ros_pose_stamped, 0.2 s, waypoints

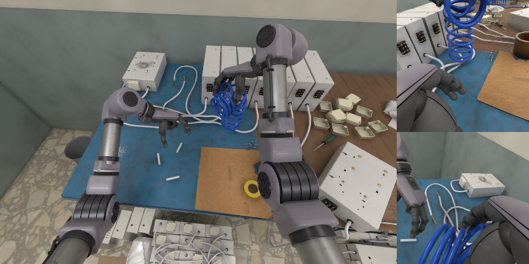R 673 -40 240, -26 20 -94, 67 74 -3, 62, tips 15 11 125, 24 87 126, 5 89 125, -14 84 122, -36 83 109. L 586 125 105, -33 -28 -90, -73 68 5, 86, tips 15 4 124, 25 -97 126, 5 -97 125, -11 -40 66, -27 -38 60. Base. Head 6 54. Camera 232 7 646, 58 6 -81, 10 -99 0
right_pose: {position: {x: 0.6731, y: -0.0398, z: 0.2397}, orientation: {x: -0.354, y: -0.920, z: -0.046, w: 0.161}}
right_gripper: {position: 0.0620}
right_thumb: {thumb_x: 0.0147, thumb_y: 0.0107, thumb_z: 0.1247}
right_index: {index_x: 0.0241, index_y: 0.0867, index_z: 0.1258}
right_middle: {middle_x: 0.0050, middle_y: 0.0887, middle_z: 0.1253}
right_ring: {ring_x: -0.0141, ring_y: 0.0838, ring_z: 0.1219}
right_little: {little_x: -0.0355, little_y: 0.0827, little_z: 0.1093}
left_pose: {position: {x: 0.5856, y: 0.1250, z: 0.1053}, orientation: {x: 0.395, y: -0.891, z: 0.064, w: 0.213}}
left_gripper: {position: 0.0861}
left_thumb: {thumb_x: 0.0148, thumb_y: 0.0039, thumb_z: 0.1244}
left_index: {index_x: 0.0251, index_y: -0.0969, index_z: 0.1257}
left_middle: {middle_x: 0.0050, middle_y: -0.0973, middle_z: 0.1254}
left_ring: {ring_x: -0.0113, ring_y: -0.0400, ring_z: 0.0662}
left_little: {little_x: -0.0271, little_y: -0.0377, little_z: 0.0596}
base: {forward: 0.0000, left: 0.0000, turn_left: 0.000}
head: {pan: 0.101, tilt: 0.948}

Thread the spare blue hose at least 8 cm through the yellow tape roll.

right_pose: {position: {x: 0.6854, y: -0.0657, z: 0.2585}, orientation: {x: -0.470, y: -0.866, z: 0.045, w: 0.165}}
right_gripper: {position: 0.0520}
right_thumb: {thumb_x: 0.0155, thumb_y: 0.0122, thumb_z: 0.1245}
right_index: {index_x: 0.0242, index_y: 0.0846, index_z: 0.1253}
right_middle: {middle_x: 0.0050, middle_y: 0.0840, middle_z: 0.1247}
right_ring: {ring_x: -0.0141, ring_y: 0.0810, ring_z: 0.1218}
right_little: {little_x: -0.0355, little_y: 0.0824, little_z: 0.1093}
left_pose: {position: {x: 0.5782, y: 0.0286, z: 0.1107}, orientation: {x: 0.396, y: -0.891, z: 0.067, w: 0.214}}
left_gripper: {position: 0.0853}
left_thumb: {thumb_x: 0.0150, thumb_y: 0.0038, thumb_z: 0.1245}
left_index: {index_x: 0.0251, index_y: -0.0971, index_z: 0.1257}
left_middle: {middle_x: 0.0050, middle_y: -0.0972, middle_z: 0.1254}
left_ring: {ring_x: -0.0118, ring_y: -0.0399, ring_z: 0.0663}
left_little: {little_x: -0.0267, little_y: -0.0378, little_z: 0.0598}
